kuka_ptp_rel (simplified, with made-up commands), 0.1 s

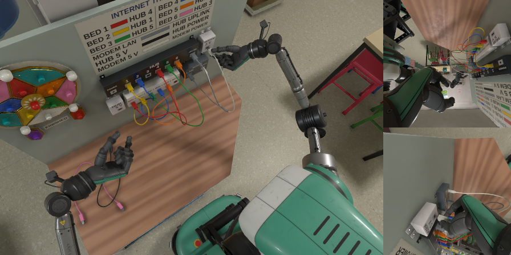R joints 82 45 -35 78 90 -80 150, 679 -218 350, 60 80 -2, 3 -5 -100, 1, tips 18 35 124, 16 57 126, 6 45 62, -10 43 55, -22 42 51. L joints 106 82 -72 98 -22 68 -29, 511 238 439, 50 -80 32, 29 51 81, 17, tips 15 -25 125, 16 -69 125, 6 -43 74, -10 -40 66, -21 -39 60. Torso joints 192. Base. Camera 237 261 1099, 28 -29 -92, -55 -83 9

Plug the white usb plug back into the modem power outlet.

R: PTP_REL {A1 0.31, A2 -0.21, A3 -0.18, A4 -0.45, A5 -0.10, A6 -0.28, A7 -0.48}
R: GRIP(0.0)
L: GRIP(16.9)
